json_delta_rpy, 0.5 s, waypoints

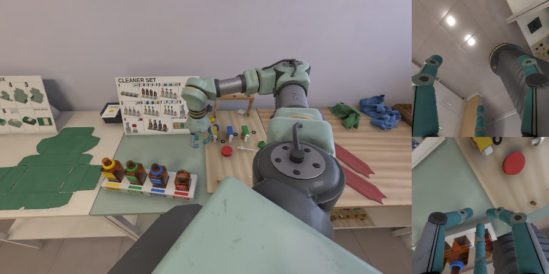R 368 -399 142, -2 -1 -100, -93 36 1, 28, tips 0 -24 145, 18 10 144, -18 11 144. L 304 429 349, 0 0 -100, 50 -87 0, 142, tips 0 82 147, 71 -41 147, -71 -41 147. Base. Head -52 47. Camera 73 -62 659, 41 -53 -74, -79 -61 0

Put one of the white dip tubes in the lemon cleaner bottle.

{"right": {"position": {"x": -67.9, "y": -90.0, "z": -25.5}, "rotation": {"roll": 1.6, "pitch": 0.4, "yaw": 67.2}, "grip": 0.21, "thumb": {"thumb_x": 0.0, "thumb_y": 0.5, "thumb_z": 0.6}, "index": {"index_x": 0.4, "index_y": 0.2, "index_z": 1.6}, "middle": {"middle_x": -0.5, "middle_y": 0.1, "middle_z": 1.5}}, "left": {"position": {"x": -0.1, "y": 0.0, "z": -0.2}}, "base": {"forward": 0.1, "left": 0.0, "turn_left": 0.0}, "head": {"pan": 0.1, "tilt": 0.0}}
